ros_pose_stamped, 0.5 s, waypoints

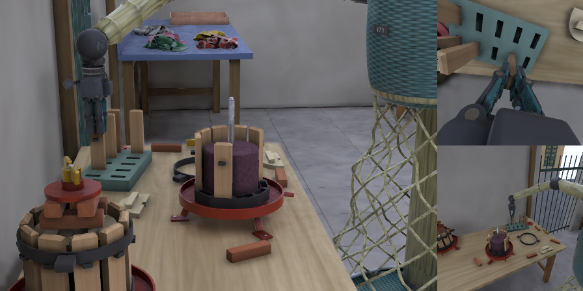R 944 -304 882, 0 0 -100, 56 83 0, 13. Base. Camera 1421 1436 1363, -42 -86 -29, -90 44 0
pose: {position: {x: 0.9438, y: -0.3039, z: 0.8821}, orientation: {x: 0.292, y: 0.956, z: 0.000, w: 0.000}}
gripper: {position: 0.0132}
base: {forward: 0.0000, left: 0.0000, turn_left: 0.000}

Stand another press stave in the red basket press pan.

pose: {position: {x: 0.9450, y: -0.2984, z: 0.9204}, orientation: {x: 0.292, y: 0.956, z: 0.000, w: 0.001}}
gripper: {position: 0.0003}
